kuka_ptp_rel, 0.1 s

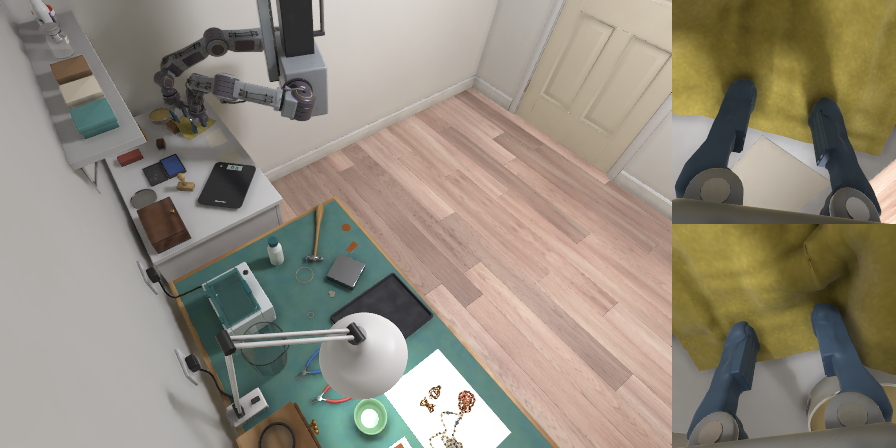R joints 106 -7 -11 46 -36 -59 -97, 524 -153 76, -7 7 -100, 75 66 0, 35. L joints 108 -12 55 66 47 -22 -51, 450 -63 77, 16 -19 -97, -75 -67 0, 35. Torso joints 486. Base. Camera 214 1382 1182, -15 -57 -81, -97 26 -1

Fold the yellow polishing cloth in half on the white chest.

R: PTP_REL {A1 0.03, A2 -0.13, A3 -0.19, A4 0.36, A5 -0.07, A6 0.45, A7 -0.01}
R: GRIP(25.5)
L: PTP_REL {A1 -0.03, A2 0.08, A3 0.04, A4 0.27, A5 -0.03, A6 0.20, A7 0.11}
L: GRIP(25.5)
